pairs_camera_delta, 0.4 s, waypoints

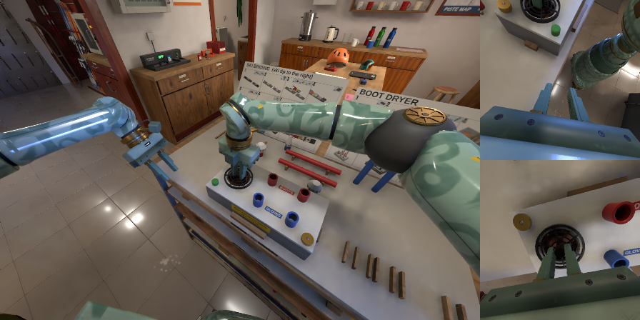R -4 42 516, -1 72 70, 81 41 -41, 18. L -224 39 510, 50 75 44, -38 64 -67, 32. Base. Camera 494, 0 -72 -69

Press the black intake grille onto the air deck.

R: position x=+1 y=+8 z=+8 rotation rx=+0.0 ry=-0.1 rz=+0.0 grip=-18 | L: position x=+0 y=+0 z=+0 rotation rx=+0.0 ry=+0.1 rz=+0.0 | base forward=+0 left=+0 turn_left=+0.0
